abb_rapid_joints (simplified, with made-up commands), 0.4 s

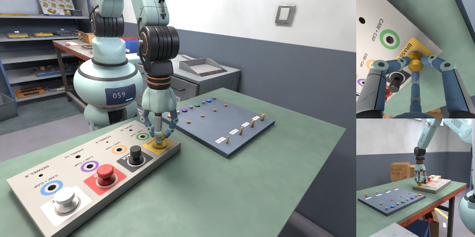R joints 7 38 97 2 38 -33, 508 -64 65, 0 0 -100, 91 42 0, 24, tips 0 -20 145, 17 10 146, -18 10 146. Torso joints 282. Base. Camera 922 -316 383, -70 53 -47, 59 81 4
MoveAbsJ [7.0,37.7,96.8,1.6,37.8,-33.1], v10, fine, tool0;
g_MoveTo 24.2;
Set_thumb [0.0,-19.7,145.1];
Set_index [17.4,9.9,146.1];
Set_middle [-18.0,10.0,145.7];
Set_torso [282.0];
Set_base [0.0,0.0,0.0];

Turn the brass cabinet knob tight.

MoveAbsJ [6.9,37.7,96.6,1.3,38.1,20.4], v10, fine, tool0;
g_MoveTo 29.8;
Set_thumb [0.0,14.1,122.2];
Set_index [-25.3,-13.9,106.2];
Set_middle [23.0,-13.6,107.3];
